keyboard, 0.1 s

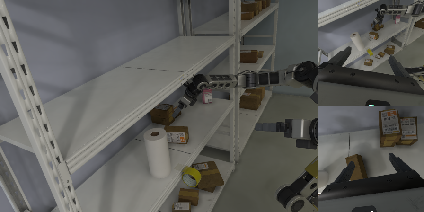R 20 619 1182, -57 78 25, 40 0 92, 100. L 280 422 619, -49 38 78, 84 43 32, 110. Camera 1360, -6 44 90, 99 13 0

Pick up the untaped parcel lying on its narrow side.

R> d3 f8 s20 q2
